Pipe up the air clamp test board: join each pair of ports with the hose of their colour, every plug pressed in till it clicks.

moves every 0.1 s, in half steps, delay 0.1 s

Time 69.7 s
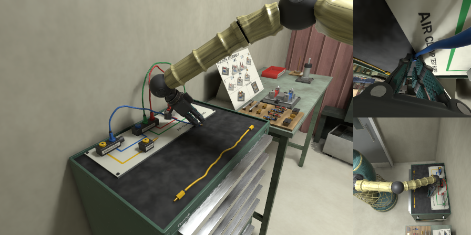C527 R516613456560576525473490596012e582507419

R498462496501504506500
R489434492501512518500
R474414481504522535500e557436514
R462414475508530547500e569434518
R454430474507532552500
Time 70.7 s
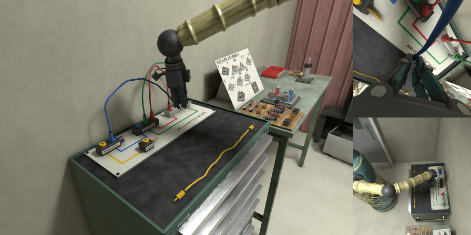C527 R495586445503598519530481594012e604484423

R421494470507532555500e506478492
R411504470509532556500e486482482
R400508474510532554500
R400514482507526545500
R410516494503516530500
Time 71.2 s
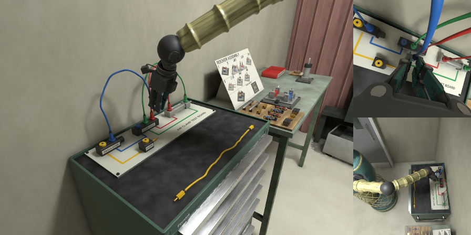C527 R471587438466589530561497579012e597479416

R429516503503508517500e451524482
R451512509e464528491
R473510507e478520496
R488504503
hold
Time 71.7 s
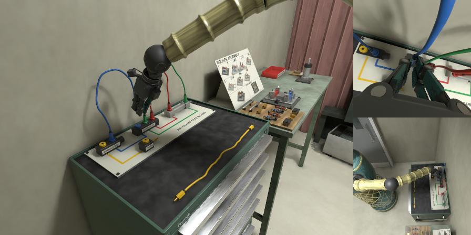C527 R459590440460586532564500577012e589485414

hold
hold
hold
R501524498
R501548498
R501554498
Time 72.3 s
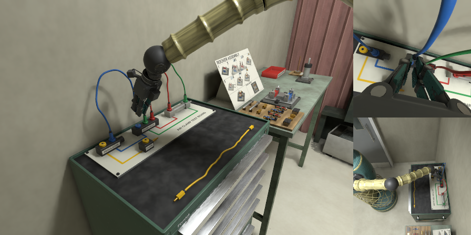C527 R460593439461586532564500577012e587486413

R501542498e489522505
R501526498e495518506
R502514501e496510502
R499508502
R497512500
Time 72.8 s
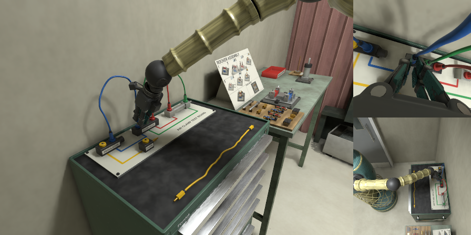C527 R460602440460586532564500577012e585490414

R498516499
R501522498
R500518500
R500512500
hold
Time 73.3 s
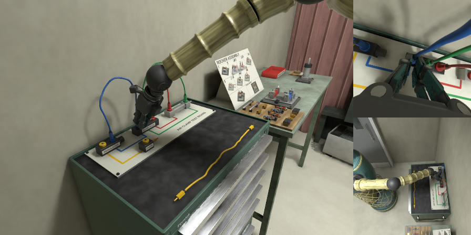C527 R459604439460585533564500577012e584491413

hold
R500524500496500495500
R499538502495500494500
R497544500495500494500
R497542500495500494500
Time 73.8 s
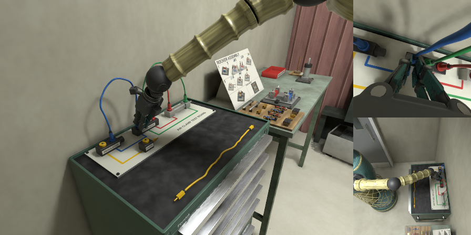C527 R459606439460586532564501577012e583492413

R497544500494500491500
R499540502493500490500
R499528502495498494500
R500512500498498496500e504508508
R500504500500500497500e504504505
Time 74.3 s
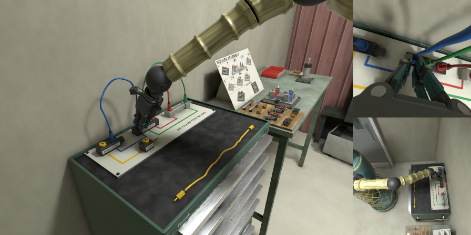C527 R459606439460586532563500577012e584492413

R498498499498500499500
R498496499
R498496499500500500500
hold
hold
R498496499500500500514
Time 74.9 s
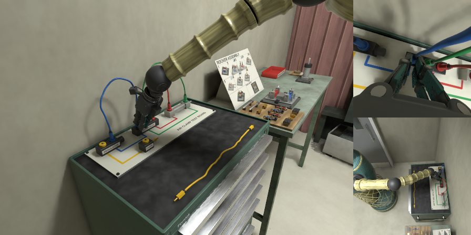C527 R459606439461586532564500577012e584492414

hold
hold
R501500498
R505498496
R519488481
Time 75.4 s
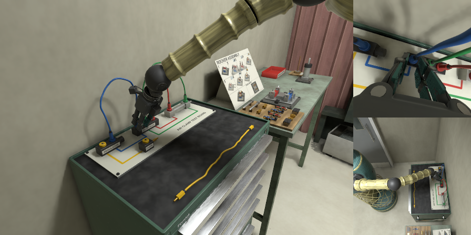C527 R460605439461586532564500577026e584492414

R537476460497502500500
R554466433481514499500e542456506
R561460413464526496507e557470524
R559464409452534495500e561486535
R552470412445538494514
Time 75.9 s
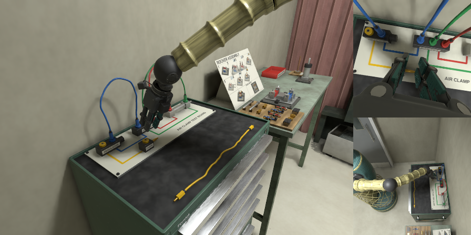C527 R473596422466592518575515564033e596482416

R545476411442538495500
R541478416442538495506e551522542
R539482419443538493500e550530544
R538486424443538493506e549538545
R535490429443538493500
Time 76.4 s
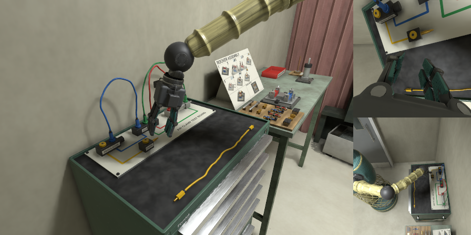C527 R484591400471594481592533520054e609486427

R533494430442538495500
R533498430444538496500
R534502433444538496500e556560546
R534508436442538495500e558570547
R532516439442538495500e556578546
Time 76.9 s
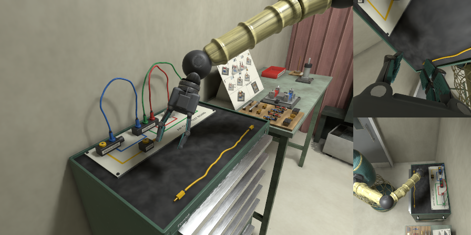C527 R493590382462577449592526471054e623499437

R530526438444538496500e553586543
R530536438446538496500e552596540
R526544447452532498500e543600533
R522548459462524497500e531596525
R514546471477514498500
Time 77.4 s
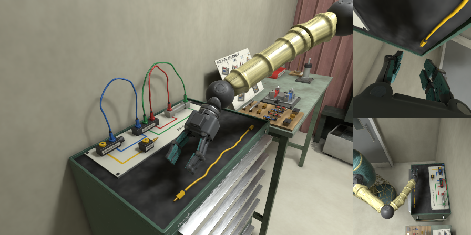C527 R500600368446553434578503438054e634521446

R507536480
R503520490
hold
R501500498
hold
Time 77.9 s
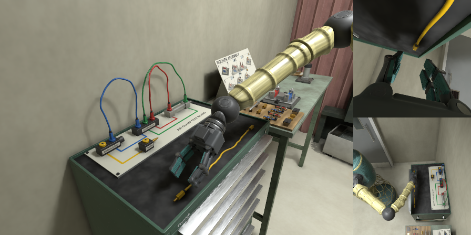C527 R501605365445550433577500436054e634526447

hold
hold
R493516493499500502472
R488532486499498502500
R485540484
R487536488
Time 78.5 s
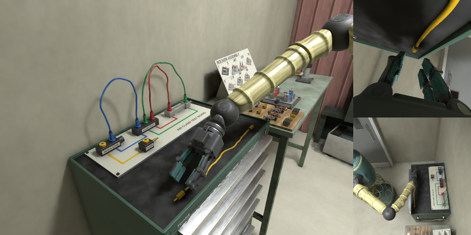C527 R500609363445549433578500437025e630531447

R492526487
R496516492
R498508496
hold
hold
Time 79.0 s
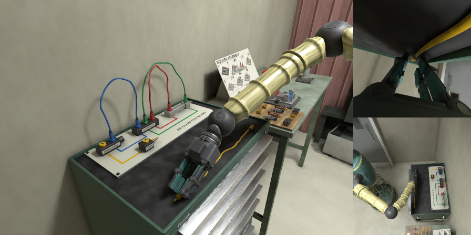C527 R498614361445549433577500437026e628533446

R500506500500500500490
R498506499500500500490
R498506499501500498490
R498506499501500498492
R498506499500500500493
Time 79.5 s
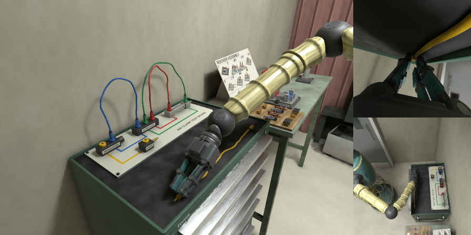C527 R498614362445549433577500437014e628533446

R501506498500500500493
R497490500504498501500
R493464503510494500500
R483436507522484501500e481420486
R472426514538474503500e457394471
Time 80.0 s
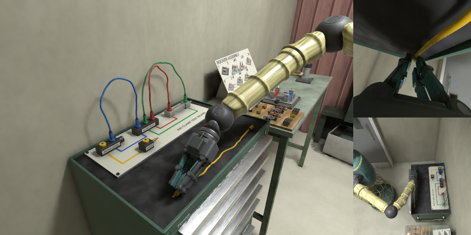C527 R496607362448554434581506441013e626525445

R461428523549468504500
R450436528554464504500
R445448532556462504500
R444456533556462504500
R443464535556462504500e431418432
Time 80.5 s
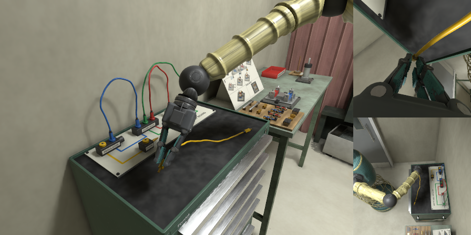C527 R484591370464579451593529479013e609495431

R443472538558462505500e431432432
R440476538558462505500e433438429
R437480539558462505500
R437488539557462507500
R434490543557462507500
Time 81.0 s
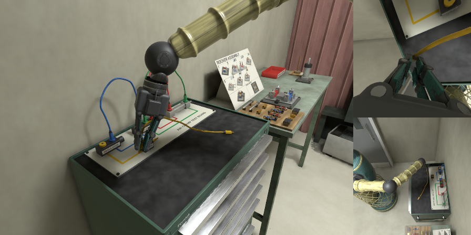C527 R468586380471595485590532530013e591481413

R433494548557462507500e436472429
R430498553558462505500e436484431
R423506558558462505500e435494430
R416512565557464507500e432506433
R415514567548468505500e437522447
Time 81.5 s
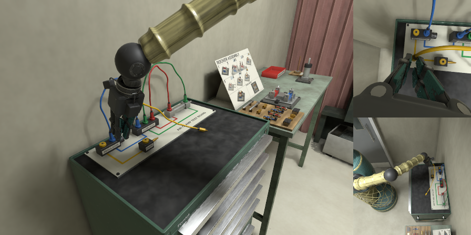C527 R448587395465591522571510569013e574479396

R424514561532478503500e449536468
R439514550516490505500e462544487
R457512538508496503500
R472508524
R487502511
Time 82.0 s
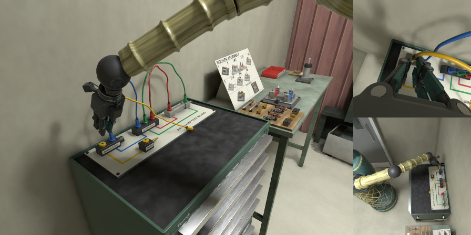C527 R434590407461586532563500577013e565488392

hold
hold
hold
hold
R500500500
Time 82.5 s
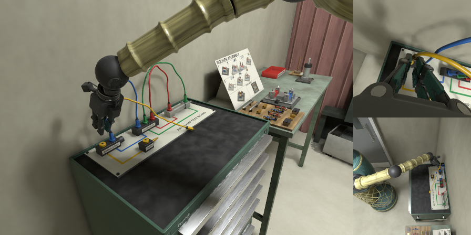C527 R433590408461586532563500577013e565489392

hold
hold
R502526501
R502552501
R500556500
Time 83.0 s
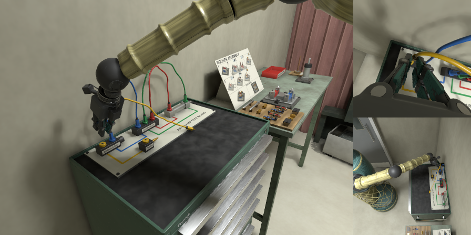C527 R434595408461586532563500577013e563491392

R498540499e490522503
R501526498
R502520501
R500520500
R498524499
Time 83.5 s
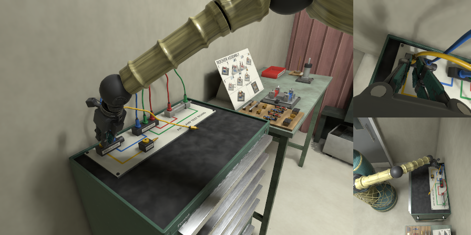C527 R433603408460586532563500577013e561495392

R500522500
hold
hold
R499534502496500495500
R499550502495500494500
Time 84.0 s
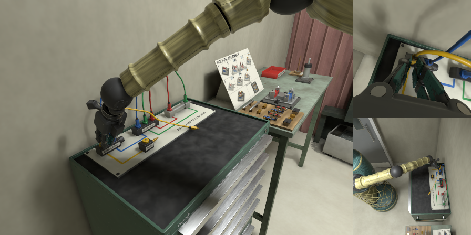C527 R433605408460586533563500577013e561496391

R499552502495500494500
R502560501494500491500
R502558501492500487500
R500548503
R500520503496500492500e501520513
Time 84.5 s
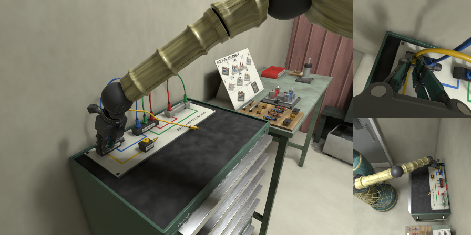C527 R433608408461586532563500577014e560499392

R502500501500500500500e505498506
R502490501
R502482501502500501500
hold
hold
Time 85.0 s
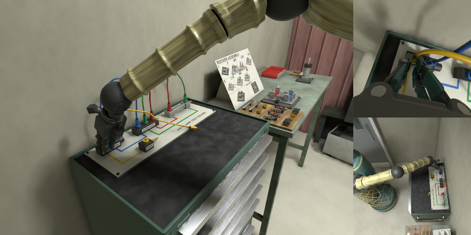C527 R433608408461587531563500578013e561498392

R504496498500500500500
hold
hold
hold
R501498498500500500500
hold
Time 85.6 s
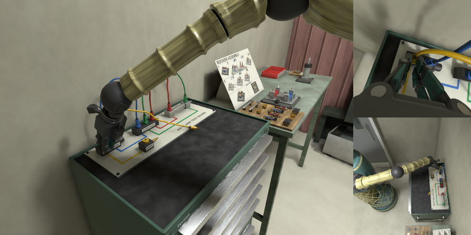C527 R433608408461587531563500578013e560498392

hold
hold
R501498498500500500513
hold
hold
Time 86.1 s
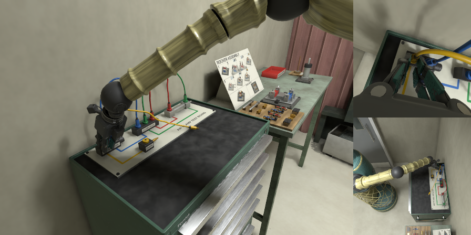C527 R433608408461587531563501578027e560498392

R500500500
hold
R516486495502502501500
R538466485
R568450488499496492500
R598450502494486478507e572450554
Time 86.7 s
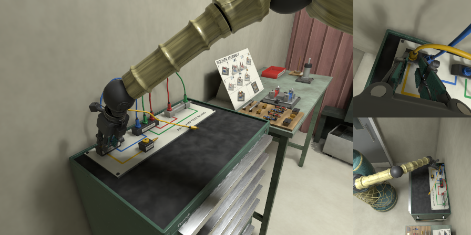C527 R439603406461586532563500578026e566489393

R611458524487480466500e586474579
R612466539485476459513e583496583
R611470548485474457500e574510576
R607472553483474455507e563518566
R607478560482472453500e550522554
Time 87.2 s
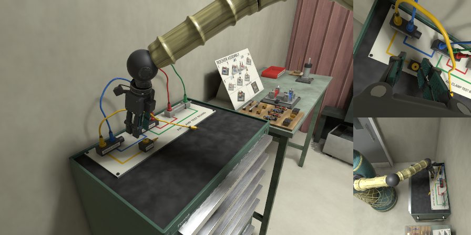C527 R468593415486598517545491589043e587486412

R607486568482472453506e537524541
R604494571482472453500e524526532
R601498576484472451500e512530524
R597508578484472451500e500538520
R594520581484472451500e493546517
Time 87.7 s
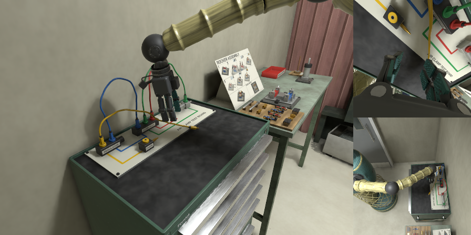C527 R495590433524597504516492598054e593493421

R582532574486476458500e488548513
R564540561489482467500
R543540543492488480500
R526534526
R515522513
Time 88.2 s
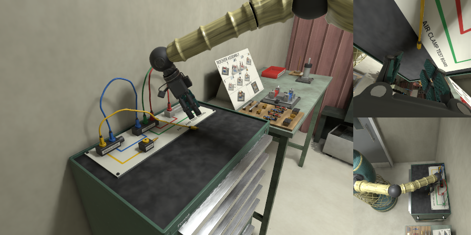C527 R512599449550587500499501600054e592502424

R506510505
R502502501501500498500
R498500499
R500500497500500500472
R498504496502496497500
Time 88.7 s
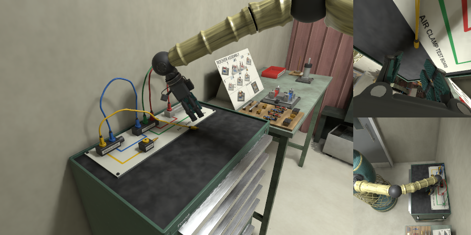C527 R513601451551586500498500600054e592503424

R494508495507488493500
R489514495508482489500
R487516493511478485500
R492522494512476484500
R497526498513476485500e465514480
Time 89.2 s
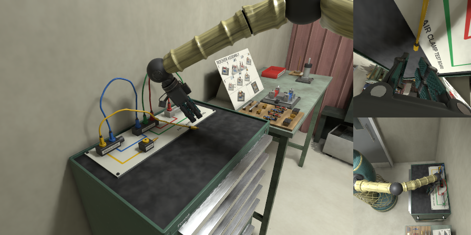C527 R511604450557581514484494599026e583504418

R499530502510484490500
R500532503
R503530502501498498500
R503522502
R500512500
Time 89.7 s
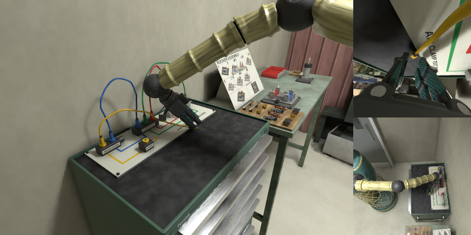C527 R512612450561576524474491596026e579509417

hold
hold
R500502497499500502474
hold
hold
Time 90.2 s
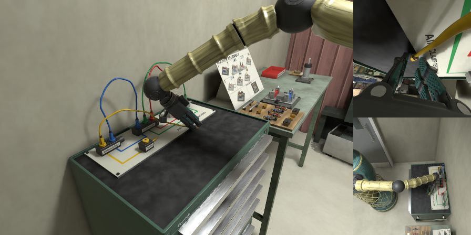C527 R512613450560576524474490596022e579508417

hold
R500496497
R499470494499504504500
R495438489502510514500e533454509
R486412472505520534500e561426517
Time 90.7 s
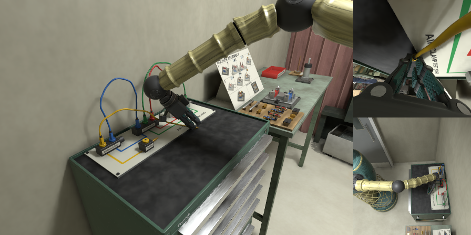C527 R511609450559578523476490597012e582504418

R477408454508530550500e581414522
R469420440508536560500
R463442436507536562500
R457460434508536560500e569444511
R451470432508536560500e556454504
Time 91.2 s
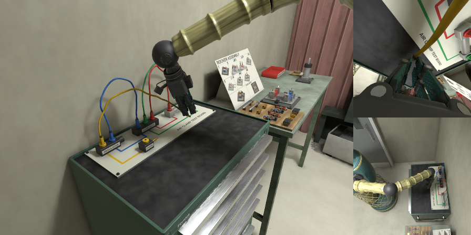C527 R503590436521596518512479597012e602483422

R446480428507536562500e542456496
R440490429507536562500e522456484
R435500436508534557500e495458469
R430506439508530553500e464442437
R425510450507526545500e440446422
